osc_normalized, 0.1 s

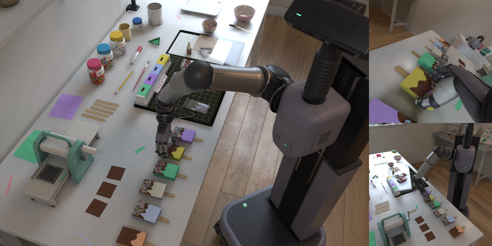R 406 -263 19, -17 19 -97, 75 67 0, 54, tips 14 5 104, 18 72 105, 3 72 105, -10 72 102. Base. Camera 712 510 1122, -28 -59 -75, -90 43 -1

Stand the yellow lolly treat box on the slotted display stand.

[0.000, 0.000, 0.000, 0.000, 0.000, 0.000, 0.06, 0.003, 0.017, 0.000, 0.000, -0.017, 0.000, 0.000, -0.010, -0.003, 0.000, -0.006, 0.000, 0.000, 0.000, 0.000]
